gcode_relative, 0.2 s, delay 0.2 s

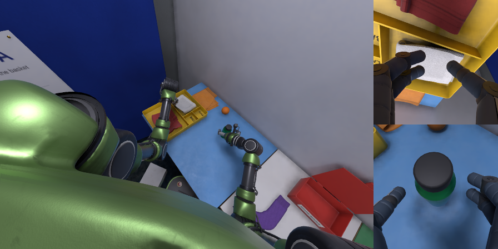R 540 -64 96, 67 21 -71, 30 -95 0, 83, tips 0 -51 145, 12 50 147, -12 50 147. L 596 373 124, 21 -10 -97, 26 96 -5, 29, tips 0 24 146, 12 -22 147, -12 -22 147. Base. Camera 94 28 834, 45 21 -87, 42 -91 0

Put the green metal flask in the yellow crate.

T1 G91 G1 X2.8 Y0.6 Z-2.7 A0.0 B0.0 C0.0 S83.9
T2 G91 G1 X-8.1 Y3.3 Z8.2 A2.9 B-0.2 C-4.7 S28.4
